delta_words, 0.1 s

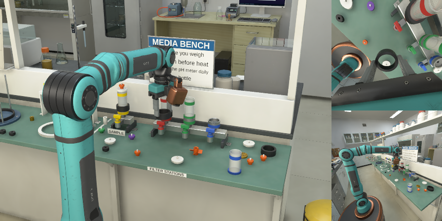R -18 617 1479, 0 100 0, 72 0 69, 59. Camera 796, 0 38 92, 100 1 0

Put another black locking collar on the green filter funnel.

R right 43 up 50 away 41 ccw 22 close 10
